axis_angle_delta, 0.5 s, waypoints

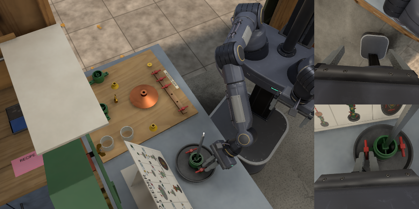R 662 18 52, 57 -31 -76, -48 -88 1, 12. L 413 162 301, 0 0 -100, 0 -100 0, 110. Base. Camera 1156 147 1306, -41 -33 -85, -62 78 0

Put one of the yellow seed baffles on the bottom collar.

right position: -5.3 1.1 4.0; rotation: 0.85 0.20 0.49 0.9; gripper: 3.6
left position: 0.0 0.0 0.0; rotation: -0.65 -0.75 -0.14 0.1
base: 0.1 0.0 0.0
